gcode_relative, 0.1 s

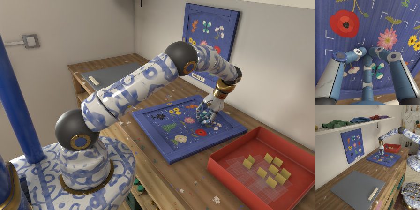R 607 24 36, -19 25 -95, 36 92 17, 7, tips 0 -12 147, 10 6 147, -10 6 147. Base. Camera -29 -462 593, 51 68 -53, 81 -59 3

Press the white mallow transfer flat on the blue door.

G91 G1 X-0.6 Y-0.2 Z-3.1 A0.4 B-0.2 C0.4 S7.1
